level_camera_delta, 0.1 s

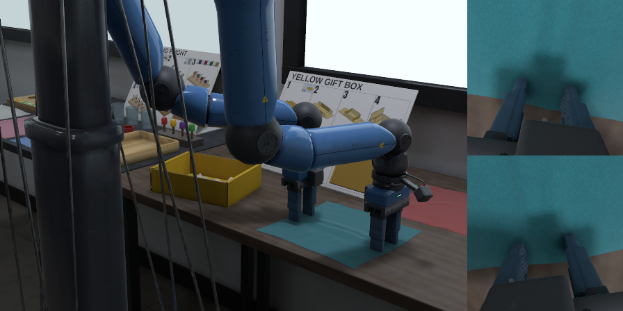R 316 540 1181, 0 100 0, 70 0 71, 44. L 161 540 1334, 1 100 0, -71 0 -70, 41. Base. Camera 553, 0 29 96, 100 -1 0

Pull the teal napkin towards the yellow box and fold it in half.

R500503500500500500497 L500503500500500500500 B500500500
